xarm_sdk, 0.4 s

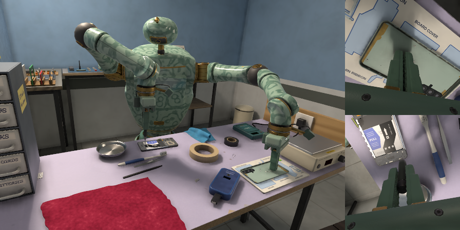R 547 -62 108, 1 -1 -100, 98 22 1, 11. L 694 386 24, 11 2 -99, 69 -73 6, 2. Base. Camera 1282 -34 419, -94 9 -34, 8 100 5
right.set_servo_cartesian([547.1, -62.4, 108.1, 179.7, 0.8, 102.7])
right.set_gripper_position(86)
left.set_servo_cartesian([694.0, 386.4, 23.6, 176.7, -5.3, 43.7])
left.set_gripper_position(17)
base.move(0.0, 0.0, 0.0)

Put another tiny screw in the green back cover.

right.set_servo_cartesian([547.4, -61.5, 106.3, 179.3, 0.4, 65.0])
right.set_gripper_position(0)
left.set_gripper_position(41)
base.move(0.0, -0.1, 0.0)
